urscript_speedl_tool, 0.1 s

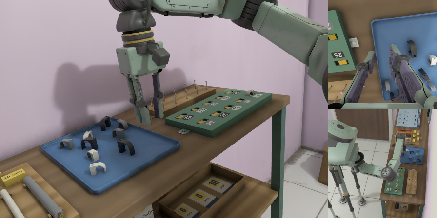R -54 195 538, 1 100 0, -81 1 -58, 28. Base. Camera 268, -4 33 94, 99 13 0

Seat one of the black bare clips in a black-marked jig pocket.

speedl(in_tool([-0.028, 0.218, 0.020, -0.05, -0.02, -0.97]), a=5)
rq_move(196)
set_base([0.000, 0.000, 0.00])
